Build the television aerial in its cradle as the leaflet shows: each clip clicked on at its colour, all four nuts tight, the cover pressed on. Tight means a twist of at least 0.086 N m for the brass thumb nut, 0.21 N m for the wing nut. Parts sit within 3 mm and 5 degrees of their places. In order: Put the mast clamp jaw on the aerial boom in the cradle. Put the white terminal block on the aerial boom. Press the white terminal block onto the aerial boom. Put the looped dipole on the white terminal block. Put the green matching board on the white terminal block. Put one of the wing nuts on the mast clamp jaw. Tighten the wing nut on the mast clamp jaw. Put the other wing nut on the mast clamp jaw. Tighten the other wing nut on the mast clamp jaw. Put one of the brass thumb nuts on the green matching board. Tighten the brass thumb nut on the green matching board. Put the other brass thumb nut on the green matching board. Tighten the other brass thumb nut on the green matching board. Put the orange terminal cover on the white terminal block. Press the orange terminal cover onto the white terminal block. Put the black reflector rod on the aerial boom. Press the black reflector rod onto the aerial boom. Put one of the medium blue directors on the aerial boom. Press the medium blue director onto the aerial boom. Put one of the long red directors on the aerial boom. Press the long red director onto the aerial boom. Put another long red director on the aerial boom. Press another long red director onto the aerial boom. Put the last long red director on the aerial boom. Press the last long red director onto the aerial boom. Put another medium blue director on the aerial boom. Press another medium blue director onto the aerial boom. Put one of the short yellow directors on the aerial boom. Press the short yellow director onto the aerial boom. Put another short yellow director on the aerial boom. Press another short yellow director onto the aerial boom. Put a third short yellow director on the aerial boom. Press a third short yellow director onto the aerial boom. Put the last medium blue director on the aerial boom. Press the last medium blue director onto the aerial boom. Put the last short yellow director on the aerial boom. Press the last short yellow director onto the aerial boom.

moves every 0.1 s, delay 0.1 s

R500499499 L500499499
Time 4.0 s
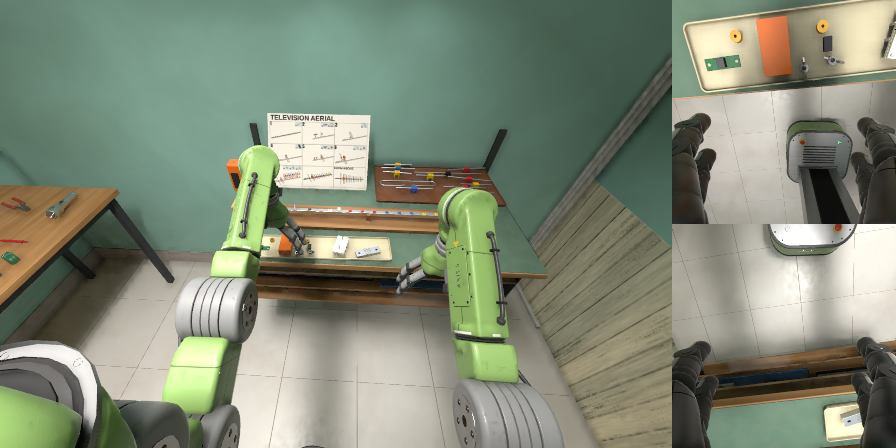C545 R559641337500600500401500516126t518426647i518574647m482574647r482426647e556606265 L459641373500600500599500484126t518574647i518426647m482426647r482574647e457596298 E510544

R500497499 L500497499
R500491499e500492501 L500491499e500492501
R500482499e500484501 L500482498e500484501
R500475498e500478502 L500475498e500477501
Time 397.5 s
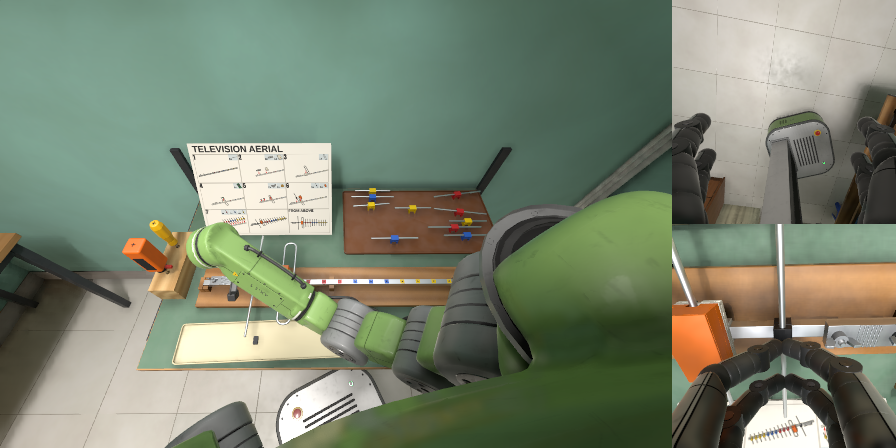C555 R445671326499597524400500498000t518493646i518505647m482506647r482494647e511635279 L383657170500600500484500599126t518574647i518426647m482426647r482574647e442622212 E475555

R501506500t500506497i500491496m500491496r500509496
R502508500t500513494i500483491m500482491r500518490
R502510500t500518491i500476486m500475486r500525485
R502512500
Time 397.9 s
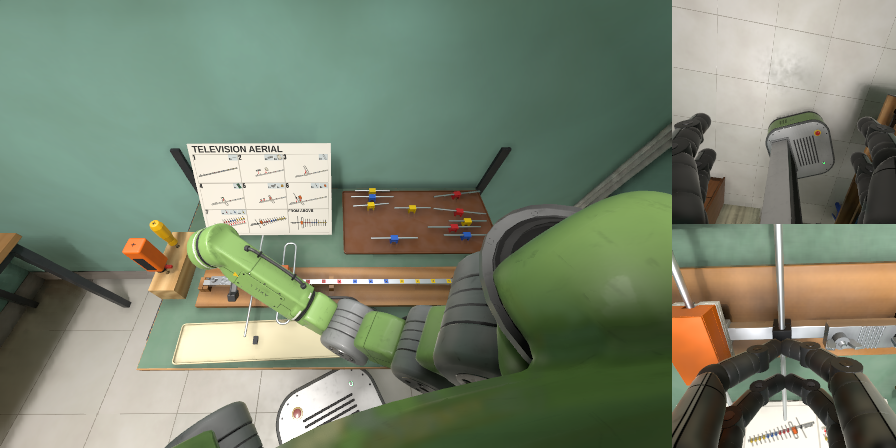C555 R444671326499597524400499498000t518493646i518504646m482506646r482495646e511635280 L383657170500600500484500599126t518574647i518426647m482426647r482574647e441622212 E475555

R502513500
R501500501500500500500
hold
hold
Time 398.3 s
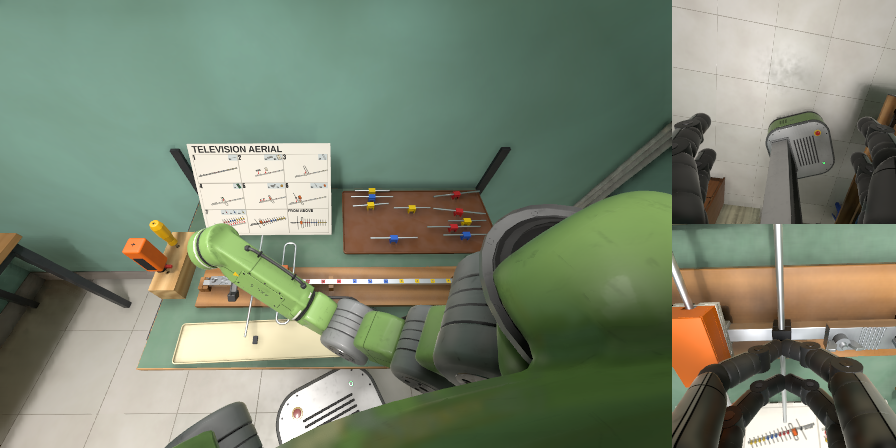C555 R444671326499597523400499498000t518494646i518504646m482505646r482495646e510635280 L383657170500600500484500599126t518574647i518426647m482426647r482574647e441622212 E475555

hold
R502501499
hold
R502500499r500524486
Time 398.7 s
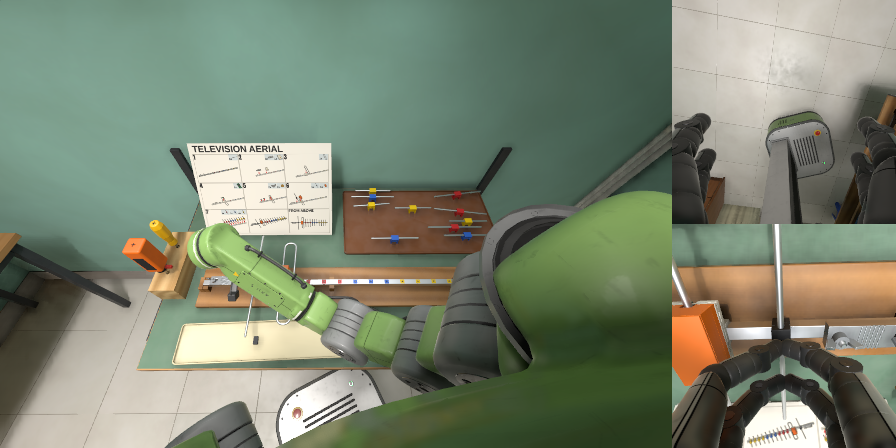C555 R445671326499597524400499498000t518494646i518504646m482505646r482495646e511635279 L383657170500600500484500599126t518574647i518426647m482426647r482574647e442622212 E475555

R504492499500499499500t500511494i500483490m500483490r500517490
R507483501500498499500t500500498i500499497m500498497r500502497
R520477506499493498500t500491500i500511500m500510500r500490500
R535478511498486497500t500490501i500513501m500511501r500488501
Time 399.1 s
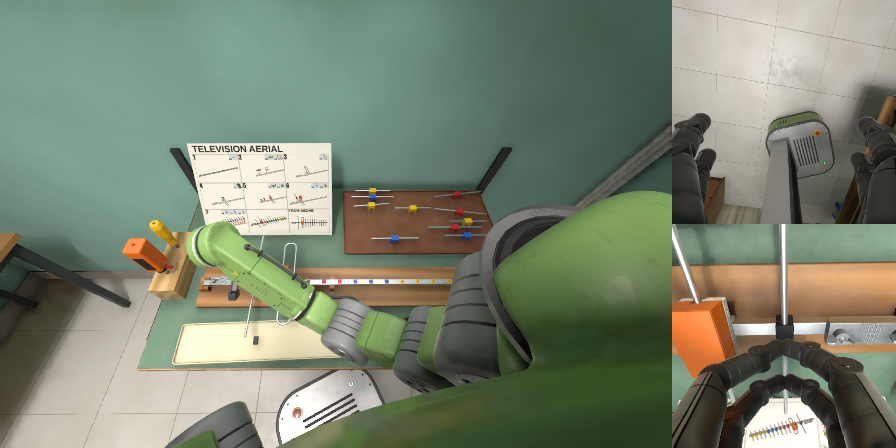C556 R447667326499597524400500496000t518492645i518505645m482506646r482494645e513634279 L383657170500600500484500599126t518574647i518426647m482426647r482574647e442622212 E475555

R547488515497481496500
R554499518497478495500
R557505519497477494500r500498500
R557507519497477494500
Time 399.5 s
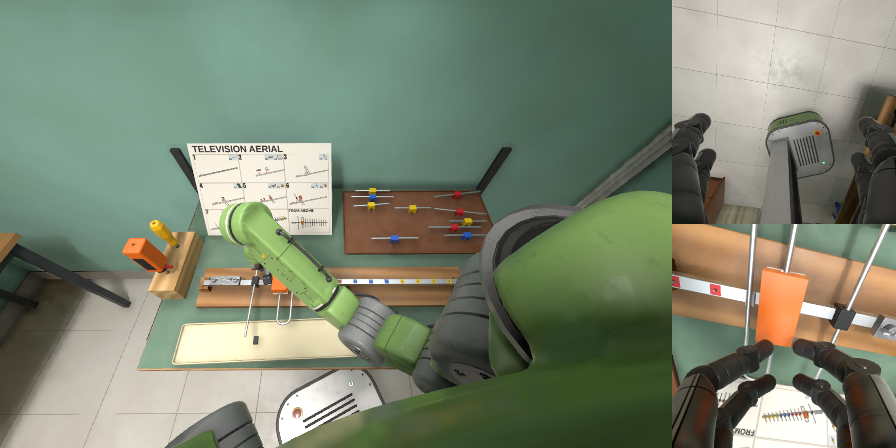C556 R466663333498598519406505468017t518483647i518517647m482516647r482483647e524634278 L383657170500600500484500599126t518574647i518426647m482426647r482574647e441622212 E475555

R557508519497477495500
R557507519497477495500
R557507519497477495500
R557508519497476496500
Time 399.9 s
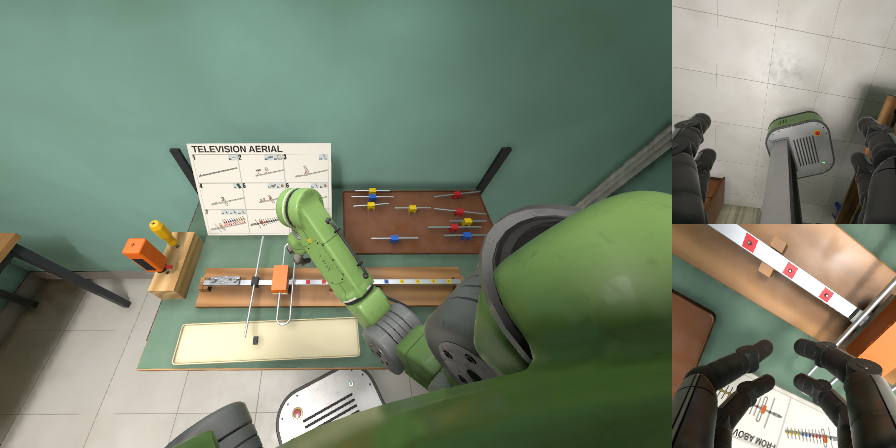C556 R490666341499599514422508438018t518483647i518517647m482516647r482483646e534634275 L383657170500600500484500599126t518574647i518426647m482426647r482574647e441622212 E475555

R557508519496476496500
R557507520497477496500
R557507519497477497500
R556508519497476497500
